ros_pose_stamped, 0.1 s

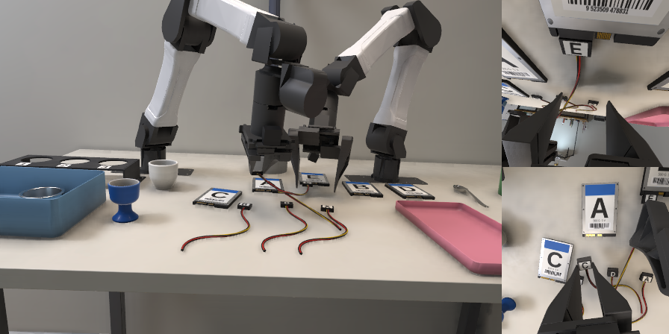R 263 -43 67, -21 -4 -98, -15 99 -1, 23. L 232 83 28, 62 -16 -77, 25 97 0, 75. Camera 938 -71 224, -97 2 -23, 1 100 4
right_pose: {position: {x: 0.2626, y: -0.0426, z: 0.0671}, orientation: {x: 0.076, y: -0.991, z: 0.012, w: 0.106}}
right_gripper: {position: 0.0229}
left_pose: {position: {x: 0.2325, y: 0.0832, z: 0.0283}, orientation: {x: 0.119, y: 0.933, z: -0.045, w: 0.336}}
left_gripper: {position: 0.0750}

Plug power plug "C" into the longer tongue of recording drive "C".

right_pose: {position: {x: 0.2648, y: -0.0447, z: 0.0764}, orientation: {x: 0.071, y: -0.992, z: 0.001, w: 0.105}}
right_gripper: {position: 0.0181}
left_pose: {position: {x: 0.2330, y: 0.0728, z: 0.0310}, orientation: {x: 0.123, y: 0.931, z: -0.048, w: 0.340}}
